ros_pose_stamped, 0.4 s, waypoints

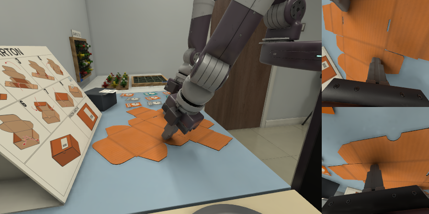R 514 -157 19, 45 3 -89, -50 84 -22, 0. L 548 10 17, 30 -44 -85, -47 71 -53, 0. Base. Camera 640 441 258, -16 -93 -34, -99 17 -2
right_pose: {position: {x: 0.5141, y: -0.1566, z: 0.0192}, orientation: {x: -0.282, y: 0.931, z: -0.051, w: 0.224}}
right_gripper: {position: 0.0000}
left_pose: {position: {x: 0.5485, y: 0.0097, z: 0.0167}, orientation: {x: -0.279, y: 0.920, z: -0.264, w: 0.083}}
left_gripper: {position: 0.0000}
base: {forward: 0.0000, left: 0.0000, turn_left: 0.000}

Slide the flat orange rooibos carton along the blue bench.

right_pose: {position: {x: 0.4811, y: -0.1293, z: 0.0130}, orientation: {x: -0.226, y: 0.948, z: -0.019, w: 0.225}}
left_pose: {position: {x: 0.5345, y: 0.0343, z: 0.0098}, orientation: {x: -0.228, y: 0.936, z: -0.261, w: 0.064}}
base: {forward: -0.0001, left: 0.0003, turn_left: 0.000}
